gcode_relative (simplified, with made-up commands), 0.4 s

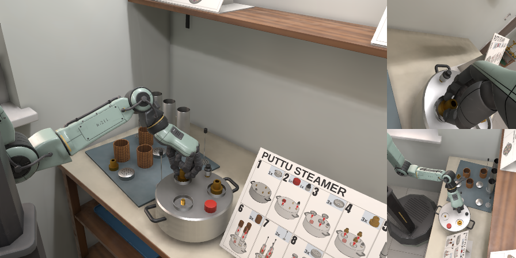R 139 -522 132, -1 -2 -100, -60 -80 2, 15, tips 16 38 148, 30 72 149, 8 72 148, -14 52 68. Base. Camera -641 -213 752, 80 -35 -49, -38 -92 3

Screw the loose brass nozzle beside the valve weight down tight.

G91 G1 X0.4 Y-1.0 Z-0.3 A-0.2 B-0.2 C-34.7 S0.1
